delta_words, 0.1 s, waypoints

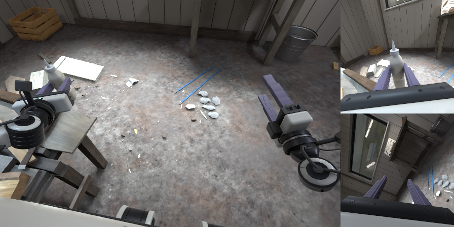R 294 350 369, -6 0 100, 27 96 2, 75. L -386 384 438, -23 26 94, 97 -1 24, 42. Base. Head 10 52. Camera 978, 0 79 62, 100 0 0

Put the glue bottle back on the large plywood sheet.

R left 2 tipaway 0 L near 2 tipaway 0 close 10 B458501476 E498501
